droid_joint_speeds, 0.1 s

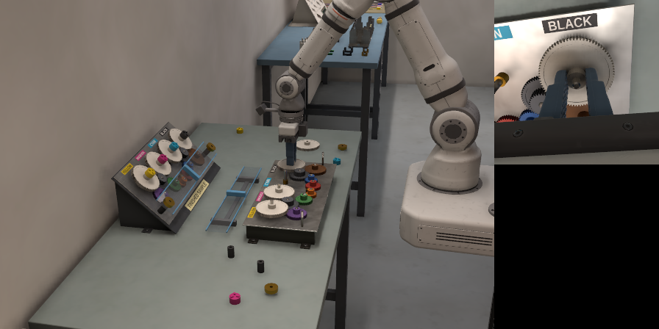R joints 4 23 122 0 35 -4, 493 -32 80, 0 0 -100, 1 -100 0, 18. Torso joints 503. Base. Camera 105 1619 823, 28 -87 -41, -96 -29 -3

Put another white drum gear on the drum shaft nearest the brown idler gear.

[0.00, 0.00, 0.00, 0.00, 0.00, 0.00, 0.70, 0.000, 0.000, 0.000, 0.00]
